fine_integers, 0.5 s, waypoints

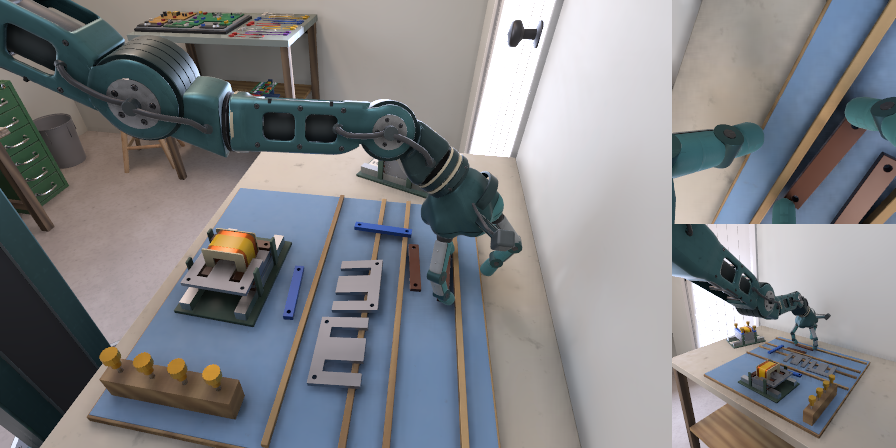R 738 130 43, 26 0 -96, -96 0 -26, 74, tips 0 -24 147, 47 27 153, -51 29 152. Base. Camera 665 -288 455, -21 74 -64, 97 25 -3
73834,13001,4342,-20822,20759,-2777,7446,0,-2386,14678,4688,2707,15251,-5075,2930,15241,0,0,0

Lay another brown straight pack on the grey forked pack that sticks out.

73801,12987,5891,-20964,20705,-2733,6015,0,-2464,14751,1448,842,14429,-1759,1021,14611,-1,0,1
